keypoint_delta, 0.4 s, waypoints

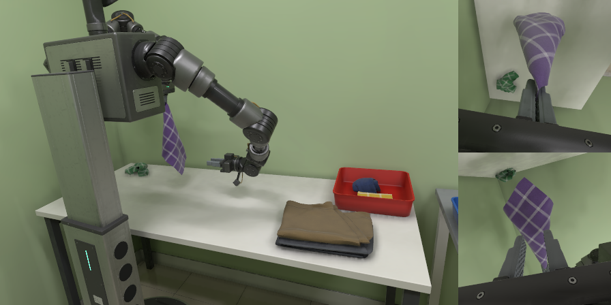R -119 471 1382, -89 0 45, -45 0 -89, 27. L -333 225 1508, -18 98 10, -48 0 -88, 2. Base. Camera 636, -2 30 95, 100 8 0

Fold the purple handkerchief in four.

R495503503503500504502500505 L497501490504499521507499508 B500500500
